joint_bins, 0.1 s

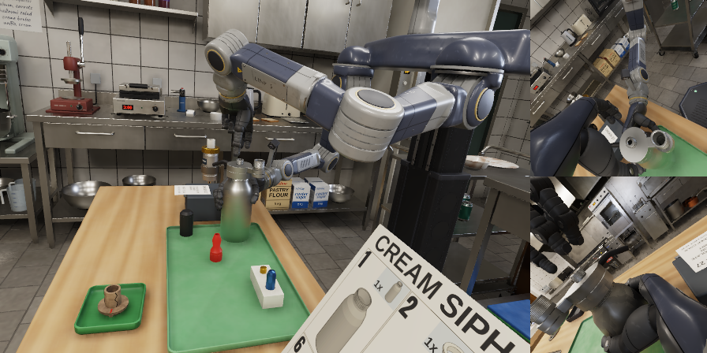R joints 89 24 -122 101 35 -6 69, 477 5 956, 27 95 -17, 96 -28 0, 65, tips 15 10 125, 21 92 126, 4 89 125, -12 92 122, -27 94 107. L joints 17 84 -69 69 109 -90 -61, 475 -9 1086, 0 0 -100, 42 91 0, 74, tips 15 -2 125, 23 -92 125, 6 -92 126, -10 -40 66, -21 -40 59. Torso joints 622. Base. Camera 664 758 1266, -30 -90 -30, -95 29 9

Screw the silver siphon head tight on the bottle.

128 128 128 128 128 128 128 134 128 128 128 128 128 128 128 128 128 128 128 128 128 128 128 129 128 128 129 128 128 130 199 128 128 128 128 128 128 128 128 128 128 128 128 128 128 128 128 128 128 128
